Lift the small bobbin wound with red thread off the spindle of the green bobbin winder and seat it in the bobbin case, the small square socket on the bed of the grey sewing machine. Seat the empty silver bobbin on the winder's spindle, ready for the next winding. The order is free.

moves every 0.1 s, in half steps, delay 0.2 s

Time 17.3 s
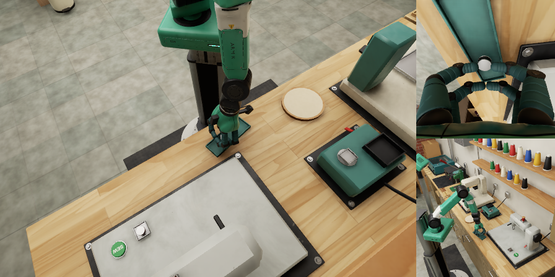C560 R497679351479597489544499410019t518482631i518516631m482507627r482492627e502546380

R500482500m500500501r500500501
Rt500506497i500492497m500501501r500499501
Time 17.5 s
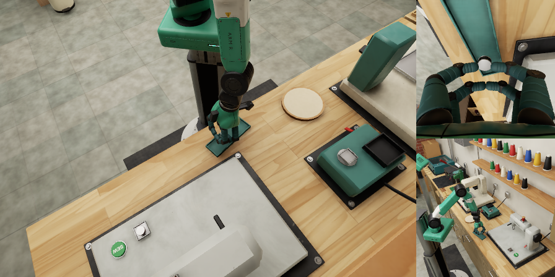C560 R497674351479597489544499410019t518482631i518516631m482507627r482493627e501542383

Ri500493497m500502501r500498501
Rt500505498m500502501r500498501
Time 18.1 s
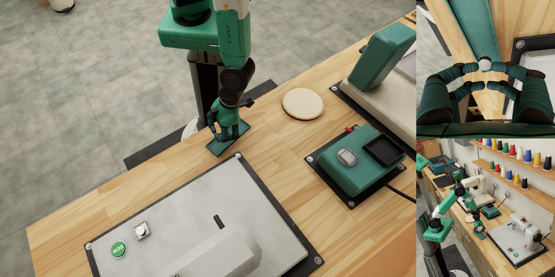C560 R497671350479597489544499410019t518482631i518516631m482509629r482491629e501541384

R580464475500488500500
R593462470500486500500m500499500r500501500
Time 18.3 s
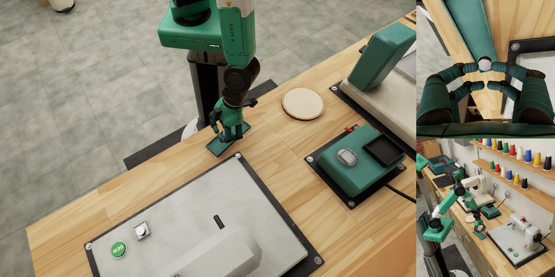C560 R501670349478597489545500411019t518482631i518516631m482510629r482490629e503540386

R599462466500484500500i500493497
R599466466500484500500t500505498
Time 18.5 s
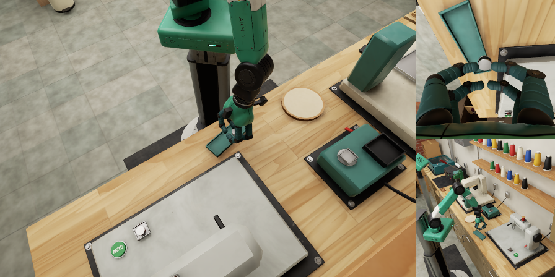C560 R508666347479597489549501413019t518482631i518516631m482510629r482490629e506539388

R602470465500484500500
R602476465500482500500
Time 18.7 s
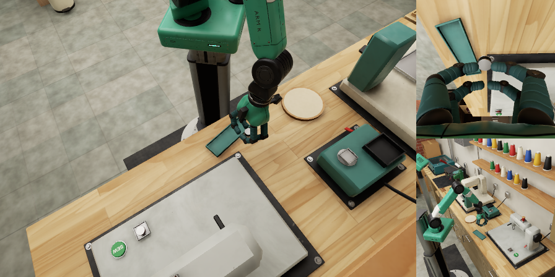C560 R519662343479597487554501416019t518482631i518516631m482510629r482490629e511540390

R604478466500482500500
R605482467501482498500
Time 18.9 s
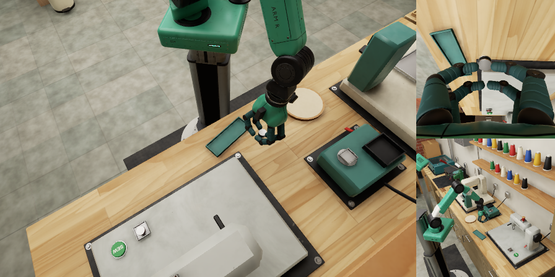C560 R529659340480597486558501419019t518482631i518516631m482509629r482491629e515541391

R604484466499482497500t500504498i500494497m500501500r500499500
R604488464498482499500
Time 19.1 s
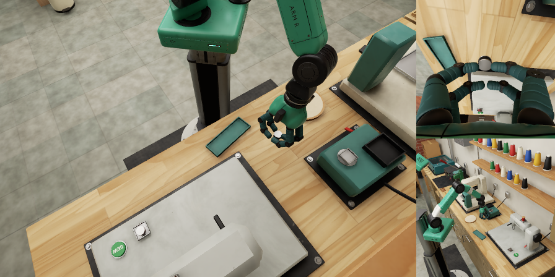C560 R540656336480597485564501423019t518482632i518517631m482509629r482491629e520544391

R604490464498482499500
R606494465500484500500
